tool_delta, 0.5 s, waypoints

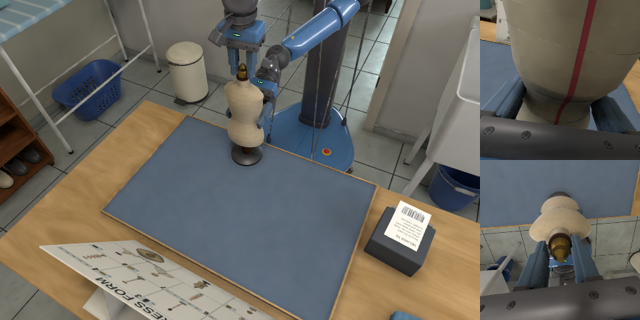R -16 495 676, 0 100 0, -92 -1 40, 33. L -18 653 674, -46 27 -84, -88 0 48, 86. Base. Camera 821, -4 78 63, 100 5 0

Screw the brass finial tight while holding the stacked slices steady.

R501501500500500535483 L500500500500500500497 B500500500
